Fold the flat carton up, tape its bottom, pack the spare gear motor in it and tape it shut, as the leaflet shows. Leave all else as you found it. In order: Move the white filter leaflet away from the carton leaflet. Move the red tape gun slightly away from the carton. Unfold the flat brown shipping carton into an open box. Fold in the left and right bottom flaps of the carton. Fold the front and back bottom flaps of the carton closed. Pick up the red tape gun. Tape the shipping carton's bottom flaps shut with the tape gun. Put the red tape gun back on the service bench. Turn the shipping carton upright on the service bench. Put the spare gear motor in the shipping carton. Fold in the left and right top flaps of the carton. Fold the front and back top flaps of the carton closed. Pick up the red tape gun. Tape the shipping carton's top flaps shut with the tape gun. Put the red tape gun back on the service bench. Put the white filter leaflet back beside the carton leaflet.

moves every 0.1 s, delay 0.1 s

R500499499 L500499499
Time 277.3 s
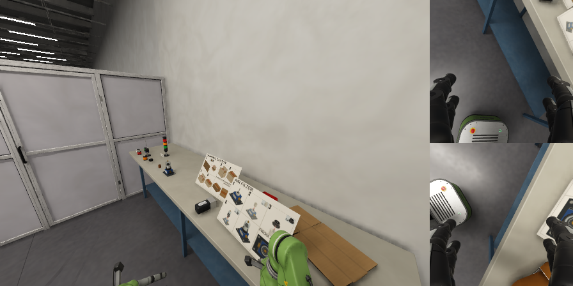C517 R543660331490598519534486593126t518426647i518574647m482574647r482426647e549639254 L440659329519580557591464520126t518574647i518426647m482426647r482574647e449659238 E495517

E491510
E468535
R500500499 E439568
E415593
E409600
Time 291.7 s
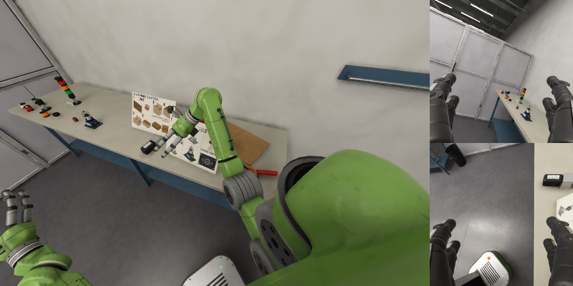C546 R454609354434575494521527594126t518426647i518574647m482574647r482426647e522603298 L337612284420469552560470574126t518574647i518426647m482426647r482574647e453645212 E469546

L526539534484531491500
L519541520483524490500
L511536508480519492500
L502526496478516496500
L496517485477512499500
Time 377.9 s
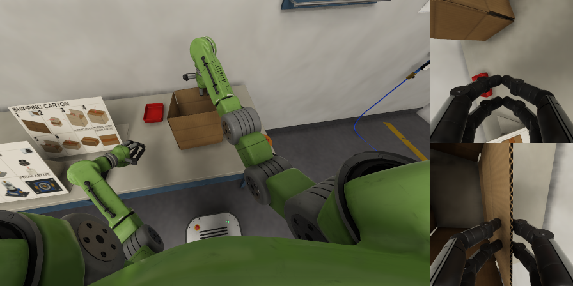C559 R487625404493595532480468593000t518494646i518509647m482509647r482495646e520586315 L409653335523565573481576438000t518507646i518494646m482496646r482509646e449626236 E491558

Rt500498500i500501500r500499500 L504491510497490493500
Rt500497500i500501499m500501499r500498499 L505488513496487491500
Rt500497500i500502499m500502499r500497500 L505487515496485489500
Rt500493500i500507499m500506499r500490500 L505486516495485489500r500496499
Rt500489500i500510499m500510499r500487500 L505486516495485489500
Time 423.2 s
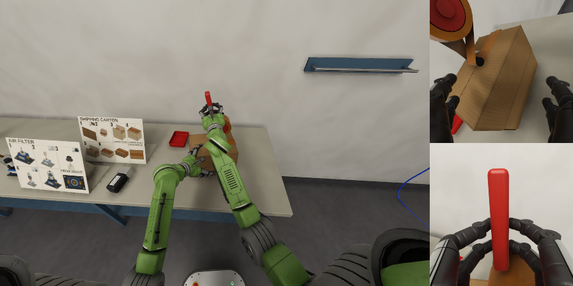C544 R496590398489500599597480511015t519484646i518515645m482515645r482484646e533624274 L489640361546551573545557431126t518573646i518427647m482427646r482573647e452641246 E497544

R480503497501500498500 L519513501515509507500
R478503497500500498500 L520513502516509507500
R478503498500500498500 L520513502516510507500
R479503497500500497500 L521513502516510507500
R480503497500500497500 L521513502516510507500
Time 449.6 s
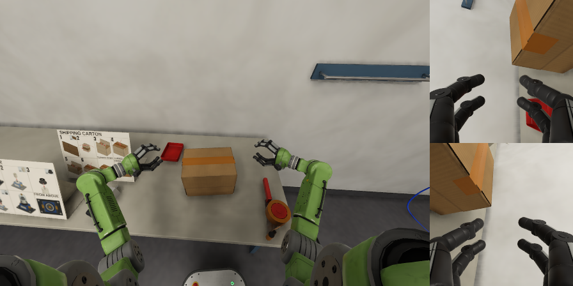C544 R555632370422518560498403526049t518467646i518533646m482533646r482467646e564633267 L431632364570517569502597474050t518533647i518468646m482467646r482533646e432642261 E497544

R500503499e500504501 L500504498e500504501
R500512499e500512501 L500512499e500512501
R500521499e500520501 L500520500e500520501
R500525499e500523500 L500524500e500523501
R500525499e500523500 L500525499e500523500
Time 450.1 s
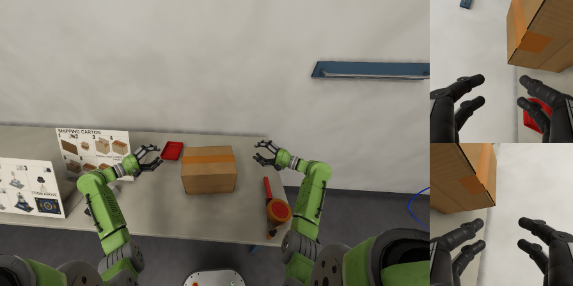C544 R555633370422518560498403526049t518467646i518533646m482533646r482467646e564634267 L431632364570517569502597474050t518533647i518468646m482467646r482533646e432643262 E497544

R500521499e500522501 L500522498e500522500
R500514499e501519501 L500514498e499519501
hold
hold
hold
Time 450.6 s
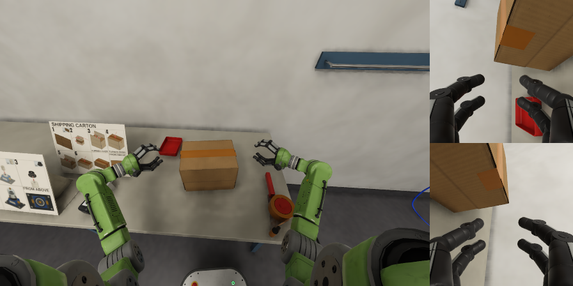C544 R555632370422518561498403526049t518467646i518533646m482533646r482467646e565633267 L431632364570517569502597474050t518533647i518468646m482467646r482533646e432642261 E497544

hold
hold
R497503498501500500500 L504504500501500500500
R492508498502500500500 L510508500502500500500
R484515498504500500500 L518514500504500500500
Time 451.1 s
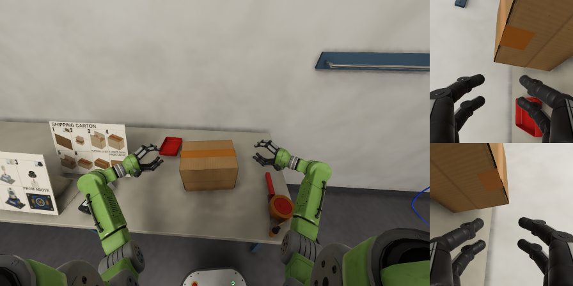C544 R554633370422517561498403525049t518467646i518533646m482533646r482467646e564633267 L432633364570517569502597475050t518533647i518468646m482467646r482533646e432642261 E497544

R477519498506500501500 L523519500507500501500
R474522498508500501500 L527523500508500501500
R475522498507500501500 L526522500507500500500
R481517498506500500500 L520517499505500500500
R487511498 L513511499504500500500
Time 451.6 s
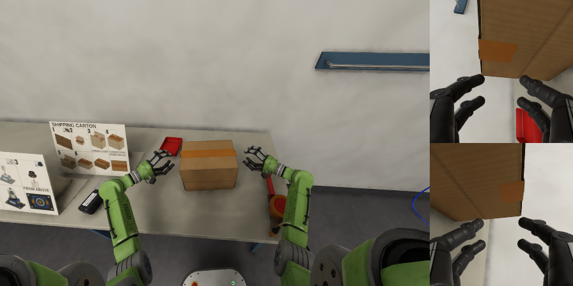C544 R542643370422510562499401515049t518467646i518533646m482533646r482467646e559638262 L444643365571510570501599485050t518533647i518468646m482467646r482533646e439646256 E497544

R494505499502500500500 L506505499
hold
R500499499
hold
hold
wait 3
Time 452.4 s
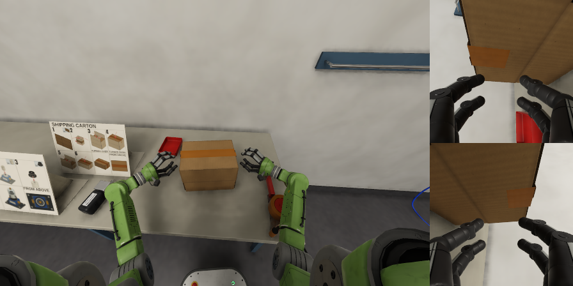C544 R540645370422508562499401512049t518467646i518533646m482533646r482467646e558639260 L446645365570508570501599488050t518533647i518468646m482467646r482533646e441647254 E497544

hold
R497499499 L504500499
R493499499 L508499499
R487499498 L513499500
R483499497 L515499500
R484499497 L515499500
R488499498 L512500499
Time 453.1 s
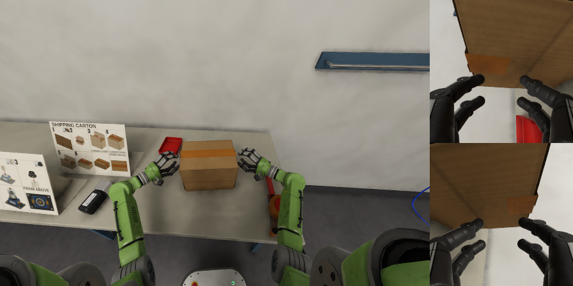C544 R535645370422508562499401512049t518467646i518533646m482533646r482467646e556640259 L450645365571508570501599488050t518533647i518468646m482467646r482533646e442647253 E497544

R492499499 L508500499
R495500499 L505499499
R495498499500500500500i500501501 L505497500
R495494499 L505493500t500499500i500499501
R495489499498500500500 L505488499498501500500
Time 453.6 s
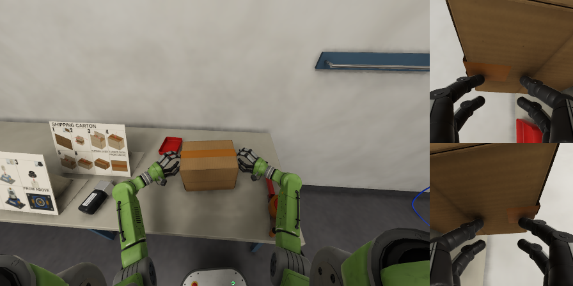C544 R533644369422508562500401512049t518467646i518532646m482533646r482467646e555640258 L453644365570508571501599488050t518534647i518468646m482467646r482533646e443647252 E497544

R495485498495500499500 L505485499495501500500
R496485498489500499500t501500501i500502502 L505486499490500500500t501498500i500498502
R496487499485500499500 L505487500485500500500
R496488500483499498500i500503502 L505488500483500500500
R495489500482499498500t501500500 L505489500482501499500t501499500
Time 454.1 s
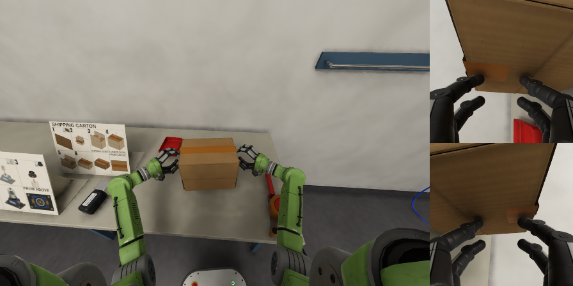C544 R533638369423518561499404528049t518467647i518531646m482533646r482467646e556636260 L453638365571519568502596472050t518533647i518467646m482467646r482533646e442645256 E497544

R495492499481500498500t501500500 L505492500481500499500
R495495499480500499500i500504502 L505495500480500500500i500498501
R495497499480499499500 L505497499480500500500
R495499499481499498500 L505499499480501499500
R495501499480500498500i500505501 L506501500480501499500
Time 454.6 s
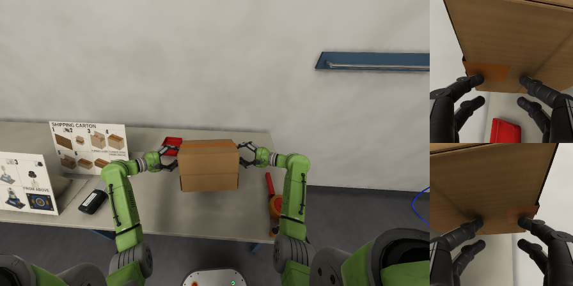C544 R533636369423537552498417556049t518467647i518532647m482533646r482467646e557631265 L453636365571537560503583444050t518533647i518467647m482467646r482533646e439641262 E497544

R495501499480500498500 L506501500480501499500
R495503499480499499500 L506503499480500499500
R495505499480499499500t501499500 L505505499480500499500t501499500
R494507498480499499500 L505507500481501500500t501500500
R495509498480500498500t501498500 L505509499481501499500
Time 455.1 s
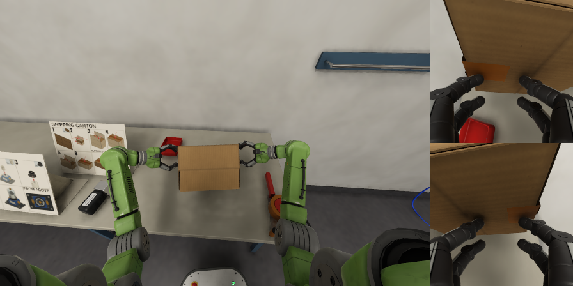C544 R533638368424555534496444583049t518468646i518533647m482533646r482467646e560622276 L453638364572555542505556417050t518532646i518467647m482467646r482533646e435633273 E497544

R495511499480500498500i500504501 L506511499480501499500t501500500
R495512499480499498500 L506511499480500499500
R495513499480499499500 L506513499480500499500
R495515498481499499500 L505515499480501499500
R495518498481500499500t501497501 L505517499481501499500
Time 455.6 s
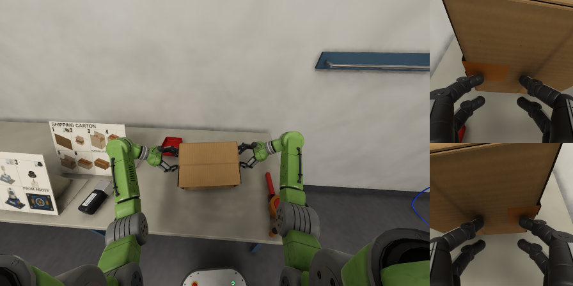C544 R533644367425564515495472596049t519468646i518533646m482533646r482467646e561616284 L453644363573564523506528404050t519533646i518467647m482467646r482533646e434627280 E497544

R494520498481500499500 L505519499481501499500
R495520498482499499500 L505521499482500499500
R495520498483499498500t500497501 L506520499483500500500t501501500
R495518498487499498500 L506518498487500500500t501501501
R494514498492500499500t500496501 L505514498492501500500i500499501
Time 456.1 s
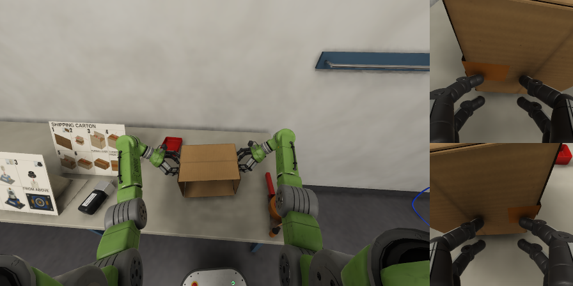C544 R533654366426567493495505600049t519468646i518533646m482533646r482467646e562609295 L453654362575567501506495400050t519533646i518467647m482467646r482533646e432620289 E497544

R494510497 L505510498496500500500t500501501
R495505497 L505505498
R498502498500499500500 L503501498
R501500499 L500500498
R506498499502500500500 L494499498502501500500
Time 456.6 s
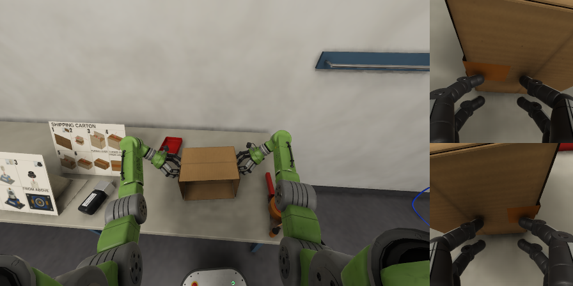C544 R533659366426566488495512599051t518466647i518533647m482533646r482467646e563608299 L453659362575566496506488401050t518533647i518467647m482467646r482533646e432619291 E497544

R511496499505500500500i500503501 L489497498505501500500e495503498
R512494499510500501500t500502499i500499499e503502498 L488494498509500501500i500501499e496510493
R509493499514500501500i500497499e502512486 L491492498514500501500t500499499e499507495
R507492499517500501500i500497499 L494491498517500501500
R505492498519500501500 L495491498519500501500
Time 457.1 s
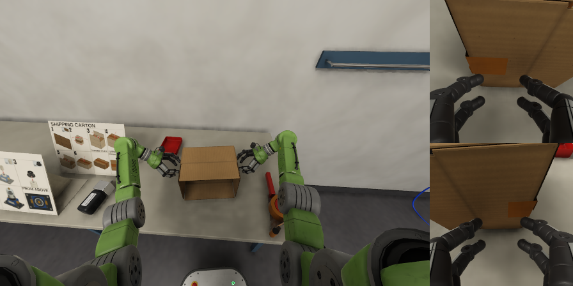C545 R537656367426567496495500600053t519466647i518535647m482533646r482467646e564610294 L449657362574567504505500400051t519533647i518467647m482467646r482533646e431621287 E497544

R505492499519500501500 L495492498519500501500
R505492499519500501500 L495492499519500501500
R504493500519500501500 L496494500519500501500
R503495500519500502500 L497495500520500500500
R502496500519500502500 L498496499520500500500
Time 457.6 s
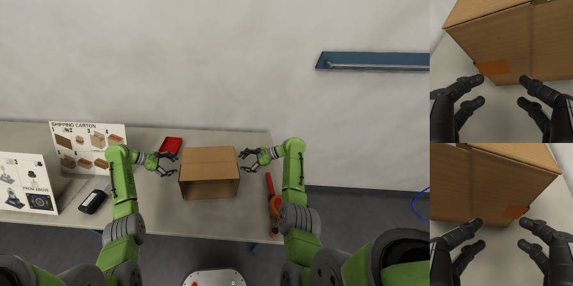C544 R540653368425563518495467594051t519466646i518534647m482533646r482467646e563620283 L446653363573564526505533406050t519533646i518467646m482467646r482533646e432630278 E497544

R501498499520500501500 L499498498519500501500
R500499499520500501500 L500499499519500501500
R500500499519500501500 L500499499519500501500
R500499499519500502500 L501499499520500501500
R500500499519500502500 L500500499519500501500
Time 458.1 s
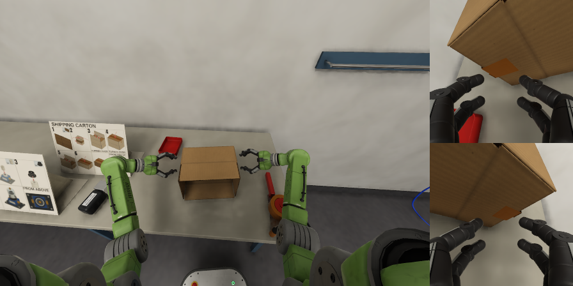C544 R540652369424551540496434575051t519466646i518534647m482533646r482467646e561629271 L446652364572551548503566425050t519533646i518467646m482467646r482533646e436638266 E497544

R500499499519500502500 L500500499519500500500
R500499499519500501500 L500499499519500500500
R500500499520500501500 L500499499520499501500
R500499499519501501500 L500499499519499501500
R501500499512501501500e497505492 L500499499512500500500e503509493
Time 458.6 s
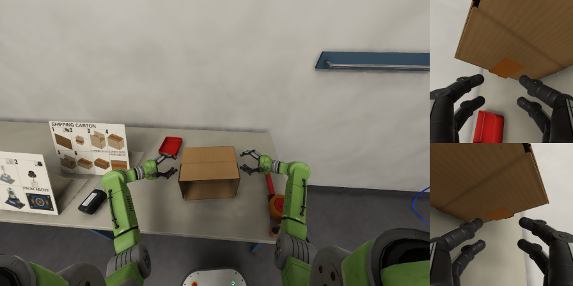C544 R540651369423535553497414551051t519466646i518534647m482533646r482467646e559634265 L446651364571535561503586448050t519533646i518467646m482467646r482533646e438643259 E497544

L500500499
L500499500501500500500
hold
hold
hold
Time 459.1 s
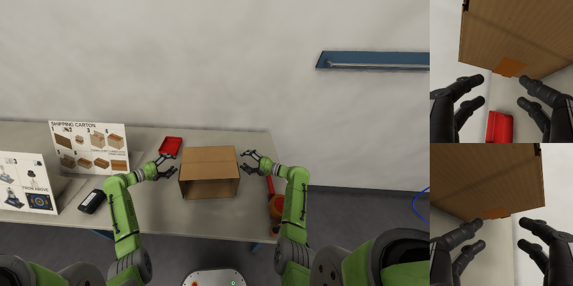C544 R540650370423528557498409542051t519466646i518534647m482533646r482467646e558635263 L446650364571528565502591458050t519533646i518467646m482467646r482533646e439644257 E497544

hold
hold
L501499499
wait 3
R499499499508500500500 L500499499508500500500
R499499499515500501500 L500499499515500501500
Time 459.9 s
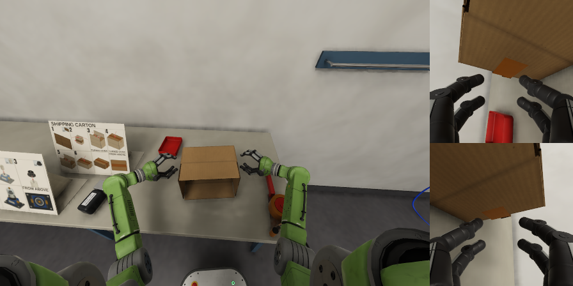C544 R540650370423528557498409541051t519466646i518534647m482533646r482467646e558635263 L446650365571528565502591459050t519533646i518467646m482467646r482533646e439644257 E497544

R500500498518500501500 L500500499518500501500
R501499499518500501500 L500500499517500501500
R500499499514500501500 L500500499514500501500
R500499500509500501500 L500499499509500500500
L500499499505500500500
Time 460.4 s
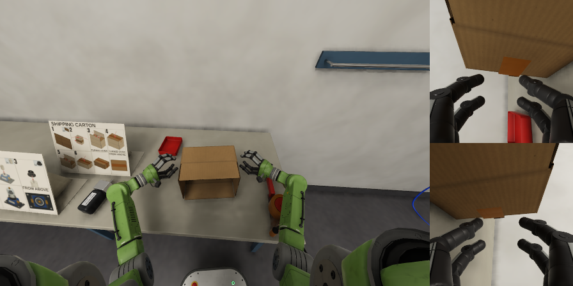C544 R540649370423510562499401515051t519466646i518534647m482533646r482467646e557639260 L446650365571510570500599485050t519533646i518467646m482467646r482533646e441646254 E497544

R500499499502500500500
hold
hold
R497499498 L505499499
R493500498 L509499499
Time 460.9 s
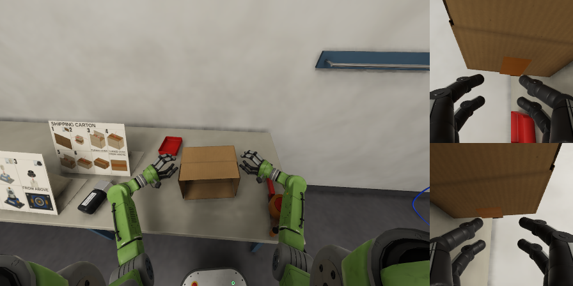C544 R540649370423508563499401512051t519466646i518534647m482533646r482467646e557639260 L446649365571508570501599488050t519533646i518467646m482467646r482533646e441647254 E497544

R488500498 L515499499
R486499497 L518500499
R486499497 L517500499
R489499498 L513499499
R493500498 L508499500
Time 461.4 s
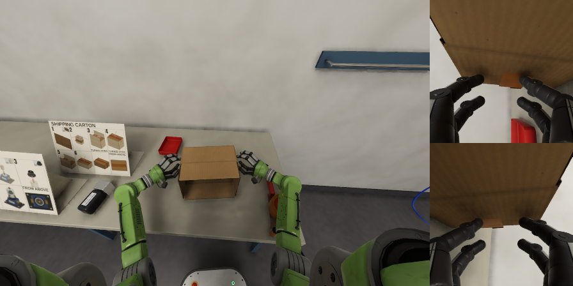C544 R534649369423508563499401512051t519466646i518534647m482533646r482467646e555640258 L454649365571508570500599488050t519533646i518467646m482467646r482533646e443647252 E497544

R494500498 L506499500
R494500499498499499500i500499501 L506498500499501499500t500500501
R494498500496499499500 L506497500497501499500
R495496500493499499500t500501500 L505494501493500499500t501500501
R494495500490500498500i500498501 L505492501490500499500
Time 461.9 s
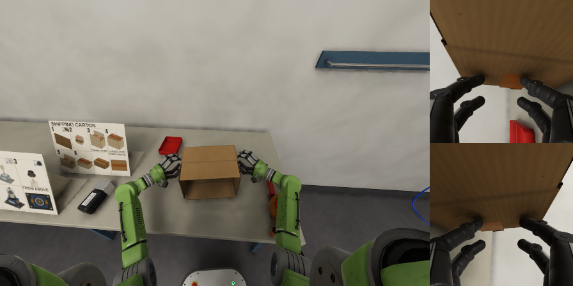C544 R534648369422509562501401516051t518466646i518534646m482533646r482467646e555639257 L454649365571510570501599484050t518534647i518468646m482467646r482533646e444647252 E497544

R495494500487500498500i500498502 L505492501487500499500i500498501
R494496500484500498500 L505494502485500499500
R494497501482499498500t501501501 L505495502483500499500t502497500i500496502
R494498502481499498500 L504496503482500499500
R494499502481499498500 L505496503481500498500i500495502
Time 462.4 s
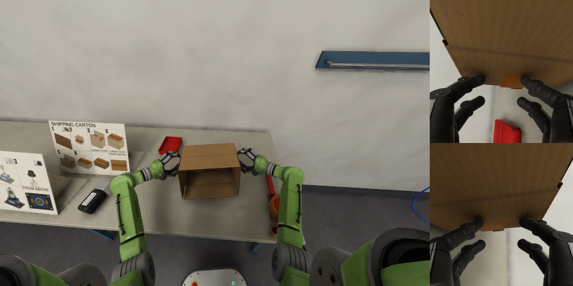C544 R533646370423526558499408540051t518467647i518534647m482533646r482467646e556636260 L454647365571527565502592460050t518535647i518469646m482467646r482533646e442645255 E497544

R494499502481499498500i500497501 L505497503481500498500t501497500i500495502
R494501501481499498500 L505499503481500499500
R494503501480499497500 L505501503480500499500i500495502
R494505501480499497500 L506504502480500498500
R494506502480499498500 L506505503480500498500
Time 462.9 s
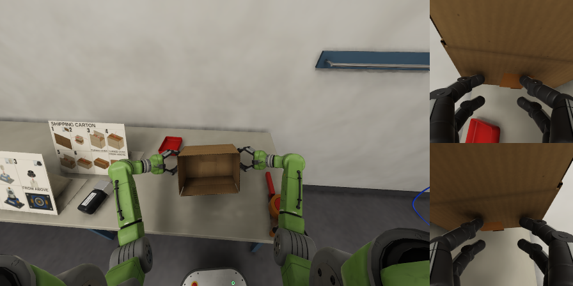C544 R533647371423545546498427568051t519467647i518534647m482533646r482467646e558630268 L453648366571546553503573432049t518533647i518468647m482467646r482533646e439640264 E497544

R493507502480499498500i500496500 L506505503480500499500t502498500i500495501
R493507502481499498500t500501499 L505505503480500499500
R493508501481498498500 L505506503480500499500
R493509501480498498500 L506507503480500499500
R494511501480498498500 L506509503481499499500
